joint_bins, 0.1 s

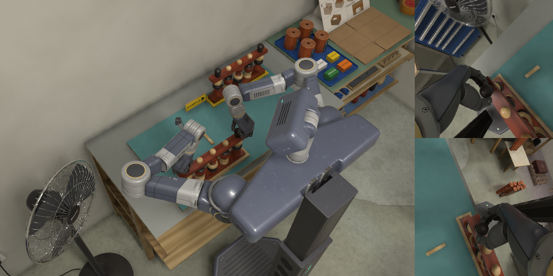R joints 33 88 -97 97 96 -98 -149, 411 -144 224, 28 19 -94, -78 -52 -34, 29, tips 15 24 124, 24 67 125, 6 69 125, -10 40 61, -21 40 55. L joints 34 93 -102 106 82 -93 154, 414 139 226, -5 -34 -94, -14 -93 34, 29, tips 15 -24 125, 24 -68 126, 6 -67 125, -9 -40 58, -21 -40 53. Torso joints 684. Base. Camera -302 617 1650, 44 -36 -82, -63 -78 1

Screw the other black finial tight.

132 125 133 127 131 133 168 37 128 128 128 128 128 128 128 128 128 128 128 128 128 128 128 133 130 128 132 120 138 83 37 128 128 128 128 128 128 128 128 128 128 128 128 128 128 128 127 128 128 128
